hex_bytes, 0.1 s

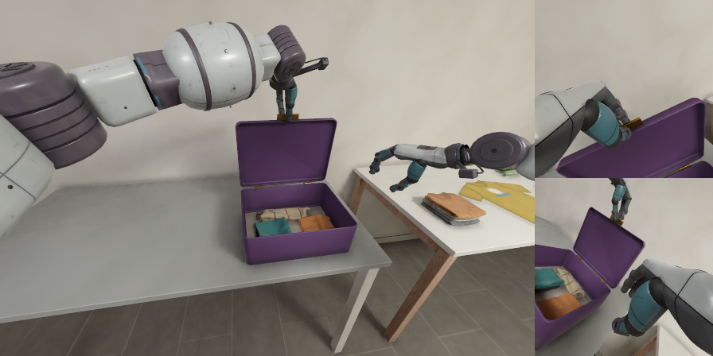R 388 318 550, -23 91 34, -52 -41 75, 60, tips 21 18 153, 30 98 155, 6 98 155. L 72 147 710, 14 94 31, 14 29 -95, 3, tips 22 -45 152, 29 -68 154, 6 -68 153. Base. Head -8 30. Camera 1382, 0 50 87, 100 0 0

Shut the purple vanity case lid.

8008008008008008007E08008008008008008008008008008048737E184B800805FFF800800800800800800800800800800800800800800
